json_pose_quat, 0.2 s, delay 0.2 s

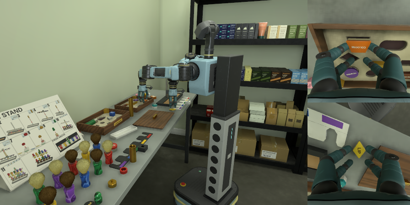R 292 90 51, 0 0 -100, -71 71 0, 29, tips 19 -23 131, 19 22 131, -19 22 131, -19 -22 131. L 593 137 43, 0 0 -100, -37 93 0, 39, tips 19 27 131, 19 -28 131, -19 -17 129, -19 18 129. Base. Camera -701 1247 553, 69 -66 -30, -69 -72 -1
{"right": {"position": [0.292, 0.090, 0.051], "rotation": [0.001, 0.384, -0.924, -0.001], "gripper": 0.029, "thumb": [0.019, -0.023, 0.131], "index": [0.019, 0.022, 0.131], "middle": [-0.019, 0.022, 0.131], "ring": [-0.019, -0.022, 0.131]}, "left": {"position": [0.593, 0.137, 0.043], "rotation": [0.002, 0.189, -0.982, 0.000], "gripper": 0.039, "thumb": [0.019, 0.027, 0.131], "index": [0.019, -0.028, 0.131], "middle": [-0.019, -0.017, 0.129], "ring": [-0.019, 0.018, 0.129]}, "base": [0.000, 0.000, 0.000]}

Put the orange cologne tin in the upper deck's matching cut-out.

{"left": {"position": [0.592, 0.137, 0.032], "rotation": [0.001, 0.189, -0.982, 0.001], "thumb": [0.019, 0.028, 0.131], "index": [0.019, -0.029, 0.131], "middle": [-0.019, -0.018, 0.130], "ring": [-0.019, 0.019, 0.130]}}
